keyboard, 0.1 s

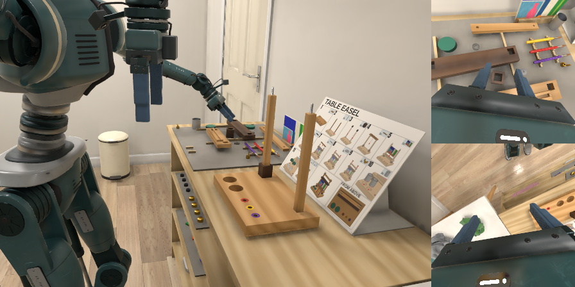R -105 130 558, 0 100 0, 1 0 100, 110. L 83 381 1455, 69 71 -12, -17 0 -99, 51. Base. Camera 483, 1 33 94, 100 -4 0

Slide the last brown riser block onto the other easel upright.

L> a1 f3 w1
